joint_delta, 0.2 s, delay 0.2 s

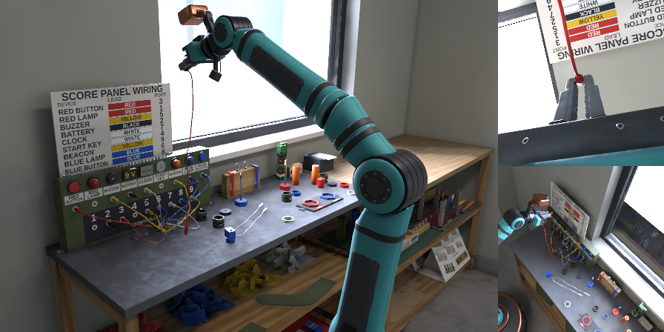R joints -8 -12 75 0 52 0, 643 82 1426, 90 13 -42, -14 99 0, 11. Camera -524 739 1508, 76 -58 -28, -61 -80 1

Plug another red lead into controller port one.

R500500500500500500489
